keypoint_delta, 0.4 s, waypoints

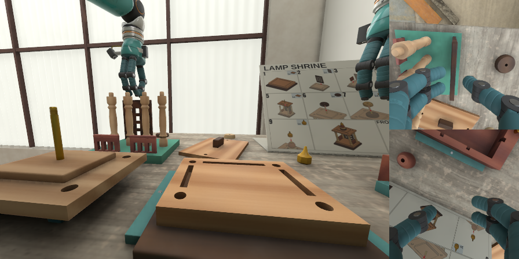R 357 -35 269, 0 100 0, -94 0 -35, 45, tips 0 -32 145, 12 30 146, -12 30 146. L -185 -58 454, 0 100 0, 12 0 99, 21, tips 0 20 145, 12 -19 147, -12 -19 147. Base. Camera 116, 0 14 99, 100 0 0

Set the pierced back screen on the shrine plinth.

R500500500505500502496500498t500500500i500500500m500500500 L501535499499499504498499495t500500500i500500500m500500500
